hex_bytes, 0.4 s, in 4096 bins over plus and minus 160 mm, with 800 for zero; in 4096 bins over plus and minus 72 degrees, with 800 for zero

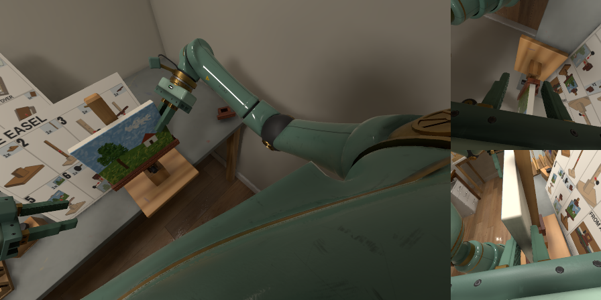R -187 387 301, -55 49 -68, -71 17 69, 17. L -356 414 73, 52 77 37, -72 16 67, 53. Base. Head -30 60. Camera 1418, 0 87 50, 100 0 0

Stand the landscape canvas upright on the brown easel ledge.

7FF7FE7F78008008009AB80080080080080080085B800800800800800
